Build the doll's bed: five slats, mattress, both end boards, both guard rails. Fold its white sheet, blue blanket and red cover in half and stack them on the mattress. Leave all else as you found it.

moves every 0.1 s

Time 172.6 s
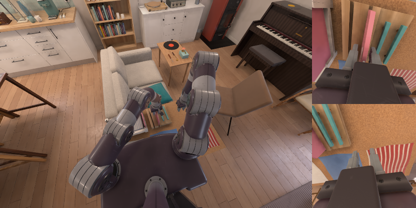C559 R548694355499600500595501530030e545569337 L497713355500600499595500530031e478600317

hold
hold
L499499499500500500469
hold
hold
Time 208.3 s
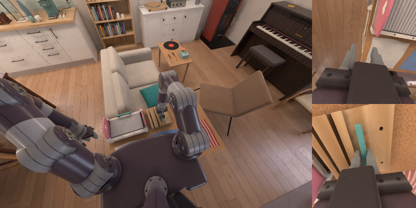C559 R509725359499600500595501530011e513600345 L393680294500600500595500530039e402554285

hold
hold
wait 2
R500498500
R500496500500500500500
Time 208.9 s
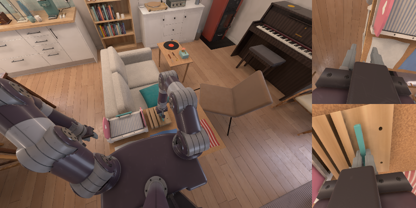C559 R509725359499600500595501530011e513599345 L393680294500600500595500530039e402554285

R500494499
R501493499
R500493500
R500494499
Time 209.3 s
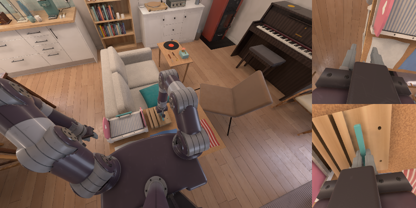C559 R509723359499600500595501530011e513597345 L393680294500600500595500530039e402554285

R501494499
R501493499
R500493500
R500494499
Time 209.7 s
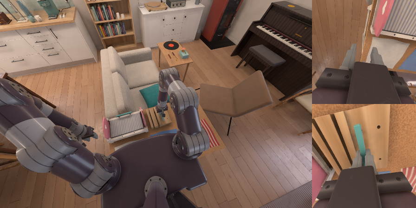C559 R509720359499600500595501530011e513595344 L393680294500600500595500530039e402554285

R501494499
R501493499
R501493500
R500494499
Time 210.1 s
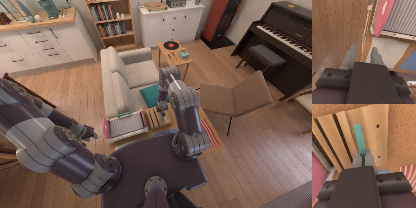C559 R509718359499600500595501530011e514592344 L393680294500600500595500530039e402554285

R500494499
R501493500
R501493500
R501494499
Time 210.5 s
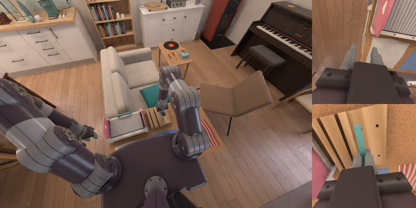C559 R509716359499600500595501530011e514590343 L393680294500600500595500530039e402554285

R500494499
hold
hold
R501499499
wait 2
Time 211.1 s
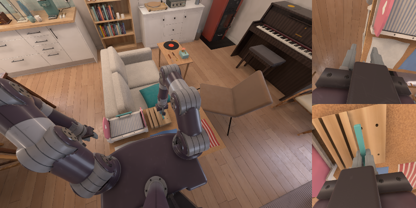C559 R509714359499600500595501530011e514589343 L393680294500600500595500530039e402554285

R501493498500499500500
R500484497500496500500
R500474496500492500500
R500466494500490500500
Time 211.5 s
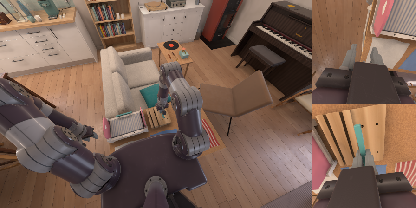C559 R509708358499600500593500536011e514583341 L393680294500600500595500530039e402554285

R498464493500488500500
R496467491499487500500
R492472489499486500500
R488474487500485500500
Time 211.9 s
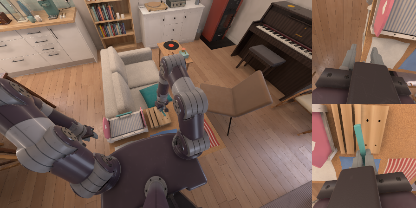C559 R507694355499600500585500553011e514570334 L393680294500600500595500530039e402554285

R486477484500484500500
R484480482499483500500
R484482483499483500500
R484483484500484500500
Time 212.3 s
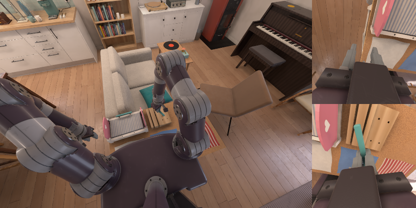C559 R500685348500600500570500572011e510562327 L393680294500600500595500530039e402554285

R483483483500484501500
R481483482499483501500
R479485481499483500500
R477489481500484500500
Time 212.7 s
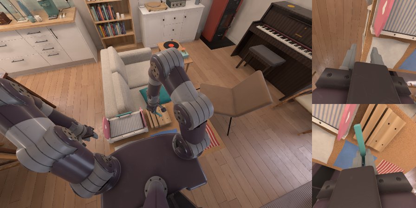C559 R492678341500600500550500586011e505556319 L393680294500600500595500530039e402554285

R474493481500484501500
R471496482499484501500
R468497482499484501500
R465499480500484501500
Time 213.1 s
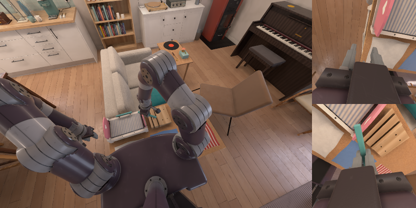C559 R479676333500600500529500596011e498555312 L393680294500600500595500530039e402554285

R464500479500485501500
R463500479499484501500
R464499480499484501500
R464500480500485501500
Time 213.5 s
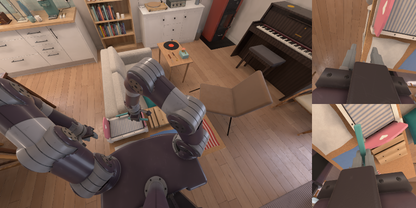C559 R464676325500600500505500600011e490557306 L393680294500600500595500530039e402554285

R465503481500485501500
R467508481499485501500
R470515483499486501500
R473522485500488501500
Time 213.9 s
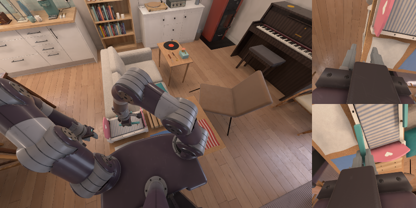C559 R451678318500600500486500599011e481562301 L393680294500600500595500530039e402554285

R477529487500489501500
R481533489500491501500
R487536492500494501500
R493538495
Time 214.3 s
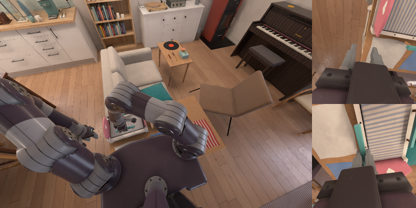C559 R441693313501600500471500596011e471574300 L393680294500600500595500530039e402554285

R498534498
R500526499
R501516500
hold
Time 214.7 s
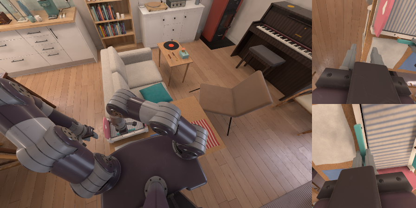C559 R440705312500600500470500596011e468584301 L393680294500600500595500530039e402554285

hold
hold
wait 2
R501500499
R502502499
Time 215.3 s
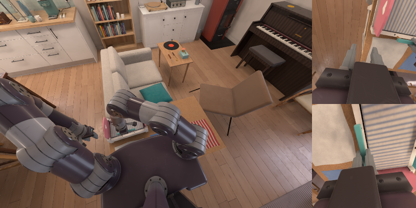C559 R440705312500600500471500596011e467584301 L393680294500600500595499530039e402554285

R502504499500499500500
R502505499
R502505499
R502504499
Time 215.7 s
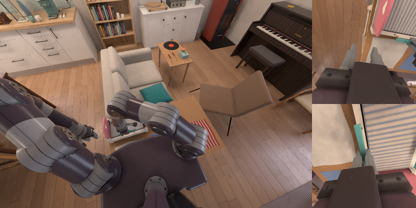C559 R440707312500600500470500595011e467586301 L393680294500600500595499530039e402554285

R501504499500499501500
R501504499
R501505499
R501505499
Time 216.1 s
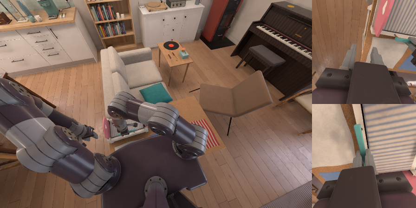C559 R440710312499600500469500595011e467588301 L393680294500600500595499530039e402554285

R501504500
R501504500
R501504499
R502505499
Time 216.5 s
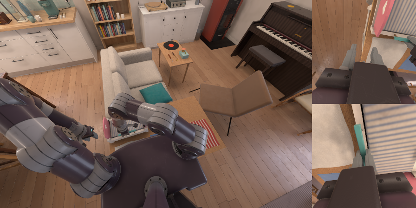C559 R440712312499600500469500595011e466590301 L393680294500600500595499530039e402554285

R502505499
R501498499
hold
hold
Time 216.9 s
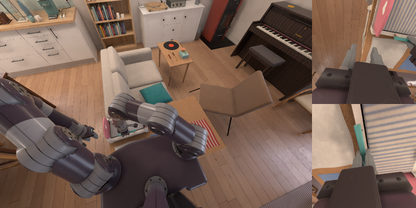C559 R440712312499600500469500595011e466590301 L393680294500600500595499530039e402554285

hold
hold
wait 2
R502502499
R502504499
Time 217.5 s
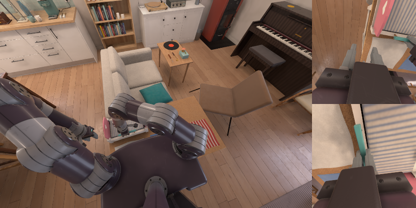C559 R440713312499600500469500595011e466591301 L393680294500600500595499530039e402554285

R502505499
R501504499
R501503499
R501503499
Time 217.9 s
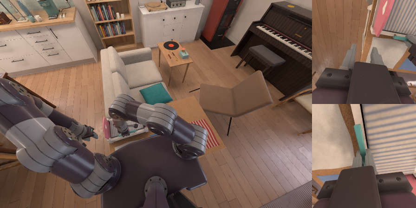C559 R440715312499600500469500595011e466592301 L393680294500600500595499530039e402554285

R502504499
R502505499
R501505499
R501505499500500500500
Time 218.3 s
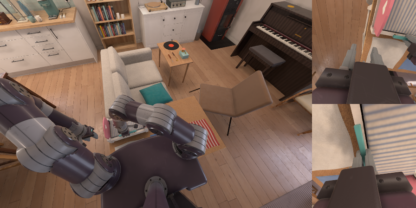C559 R440716312500600500469500595011e465594302 L393680294500600500595500530039e402554285

hold
hold
R502504499
hold
hold
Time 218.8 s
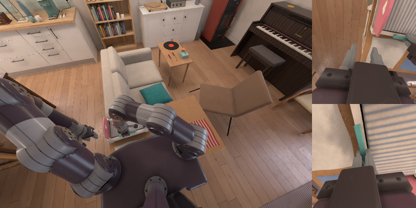C559 R440716312500600500469500595011e465594302 L393680294500600500595499530039e402554285

hold
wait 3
R501500499
R502500499500500500517
hold
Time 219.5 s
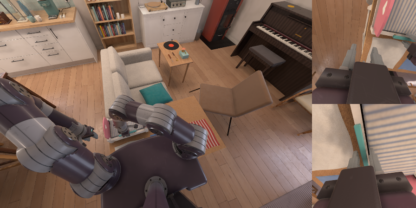C559 R441716312500600500469500595028e465594301 L393680294501600500595499530039e402554285

hold
hold
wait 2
R500496500 L503501499500504500500
R501492500 L506502498500508500503
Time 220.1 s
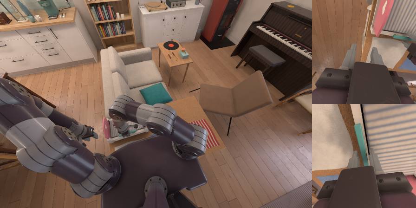C559 R440715312500600500469500595028e465593301 L393681294501600500596499528039e402554285

R501487499 L508504497500512500500
R502484499 L510505497500515500500
R501483499 L511506497501517500500
R502483499500501500500 L511506496501518500500
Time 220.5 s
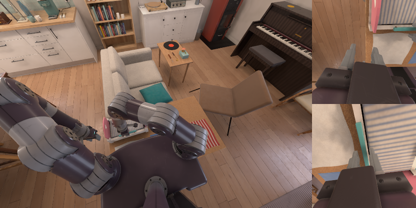C559 R441709312500600500469500595028e467588301 L397683293500600500600500507042e403556287

R502484499 L511506497501518500500
R503485499500500500503 L511506497501517500503
R505487498 L511506496500517500500
R507489497 L511506496500517500500
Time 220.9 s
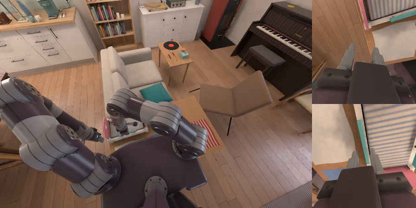C559 R442703311499600500470500595031e468582300 L401686292500600500598500481045e403559290

R508491497500501500500 L511506496500517500500
R511493496500501500506 L511506496500518500500
R513494495 L511506496500518500500
R514496494500500500503 L511506497501517500504
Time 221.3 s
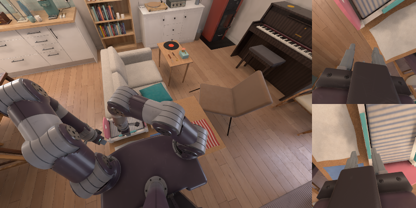C559 R445700310499600500471499596037e470578299 L405689291500600500590500456045e404562293

R515497494 L511506497501517500500
R516498494499500499503 L511506496500517500500
R517499494 L511506496500517500500
R517499494500500500503 L511506496500517500500
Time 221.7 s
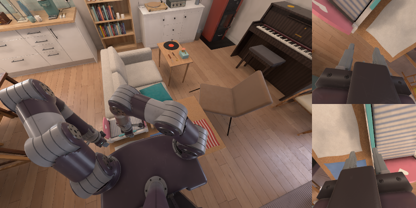C559 R452699307500600500470500596043e472576299 L409692289501600500575500434049e404566296

R517499493 L511506497500517500500
R516498493500500500503 L511506497500518500503
R517498493 L511506496501518500500
R517499494500500500504 L511506496501517500500
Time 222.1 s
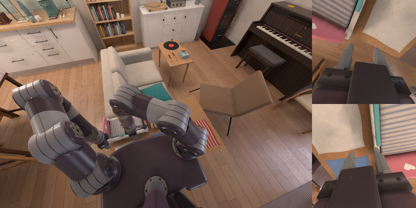C559 R458699305499600500471500596049e474574298 L413695288500600500556500417052e406570299

R516499494 L511506496500517500500
R516499493 L510506497500517500500
R514498494 L509504498500514500500
R511499496 L507503498500510500503
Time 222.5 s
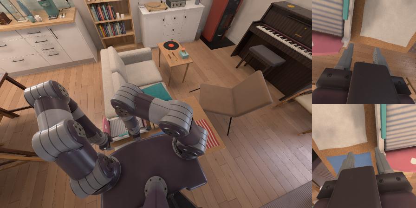C559 R464699302499600500471500596053e475573298 L417698287501600500534500406052e408573302

R506499498 L504501498501505500500
Le528491454
Re499500500 Le562492401
Le554494416
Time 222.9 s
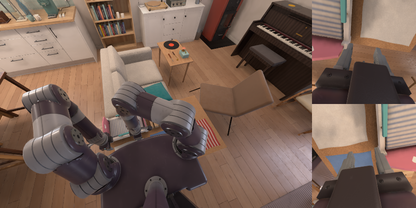C559 R466696302499600500471500596053e477570297 L418697287500600501530501405055e414570293

Le539498440
Le534502448
Le534502448
Le534502448
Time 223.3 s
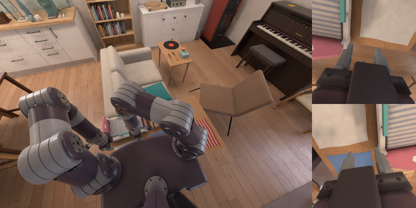C559 R465696302499600500471500596053e476570298 L418696287501600501530501405055e415569291

Le534502448
Le534502448
Le534502448
Le534502448
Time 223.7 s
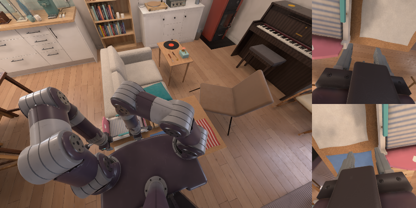C559 R465696302499600500471500596053e476570298 L418696287501600501530500405055e415569291

Le534502448
Le534502448
Le534502448
Le534502448
Le534502448
Le534502448
R502500499 Le534502448
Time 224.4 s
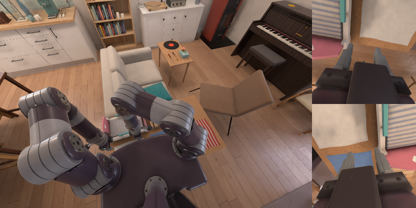C559 R465696302499600500471500596053e476570298 L418696287501600501530500405055e415569291

Le534502448
Le534502448
Le534502448
Le534502448
Le534502448
Le534502448
Le534502448
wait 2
B496500500
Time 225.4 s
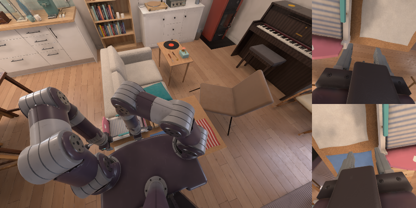C559 R466696302499600500471500596053e476570297 L418696287501600501530500405055e415569291

B483500500
B467500500
B455500500
B451500500
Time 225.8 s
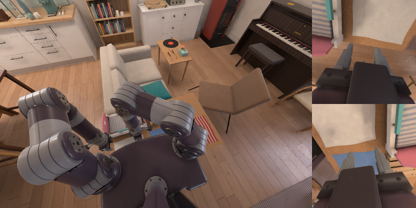C559 R466697300500600499471500596053e477570295 L419696285501600500530500405055e416569289

B454500499
B466500499
B483500500
hold
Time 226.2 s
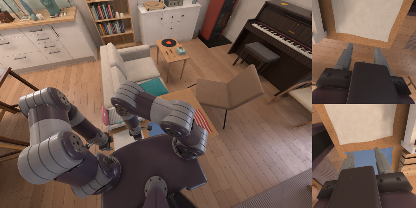C558 R465696304499600501470499596053e475570301 L417696289500600501530501405055e414569295

hold
hold
hold
hold
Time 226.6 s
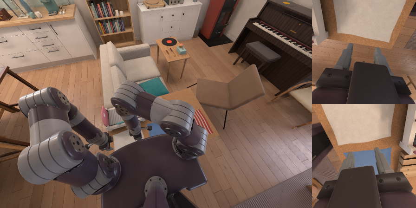C559 R466696301499600500471500596053e477570297 L418696287501600500530500405055e415569290

L502499498
hold
hold
hold
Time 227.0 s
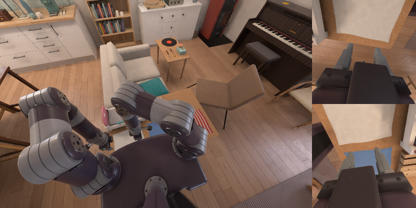C559 R466696302499600500471500596053e476570297 L418696287501600501530500405055e415569291

hold
R501506499 L501506499
R501514499 L501514499
R502523499 L501523499
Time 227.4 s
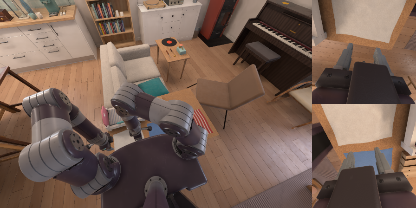C559 R465699302500600500471500596053e475573298 L418699287501600501530500405055e414573293

R501529499 L501529500
R501532499 L502532499
R502532498 L501532500
R502533498 L502532499
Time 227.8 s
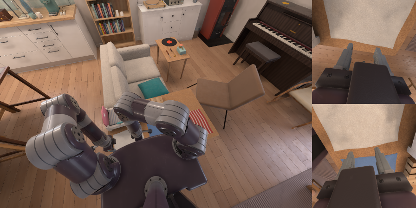C559 R466713301500600500471500596053e473586298 L418713287501600500530500405055e411587297

R501533498 L502533499
R501532499 L501532499
R501530499 L501529500
R501524500 L501523500
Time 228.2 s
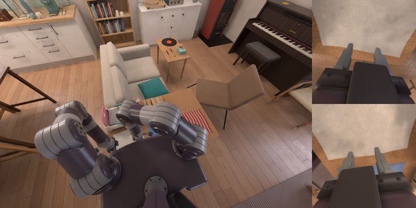C559 R466727301500600500471500596053e470600299 L418727287501600500530500405055e410602300

R502517499 L501517499
R502508499 L501508499
hold
hold
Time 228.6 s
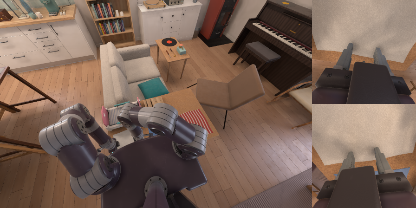C559 R466732301500600500471500596053e470605299 L418732287501600501530500405055e410607300

hold
hold
R501500500 L501500500
R501501500
R501502499 L501501499
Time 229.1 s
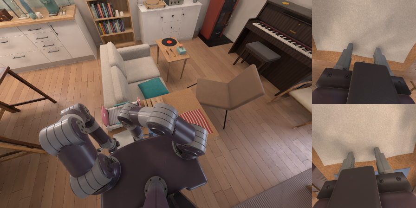C559 R466732301499600500471500596053e470605299 L418732287501600501530500405055e410607300

R501502499 L501501499
L501501500
R501501500 L501501500
R501502500 L501501500
